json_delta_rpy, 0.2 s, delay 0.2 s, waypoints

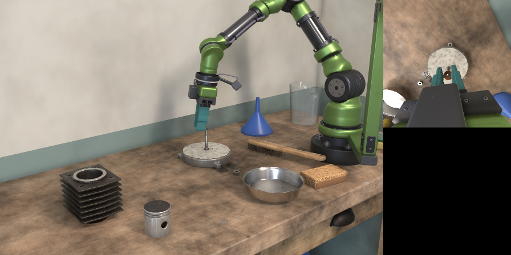R 414 72 108, 15 5 -99, 31 -95 0, 22. Camera 250 1325 509, 14 -94 -31, -99 -14 -2

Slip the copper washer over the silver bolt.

{"arm": {"position": {"x": -5.7, "y": -2.8, "z": -6.0}, "rotation": {"roll": 0.0, "pitch": 0.0, "yaw": -0.1}, "grip": 0.19}}
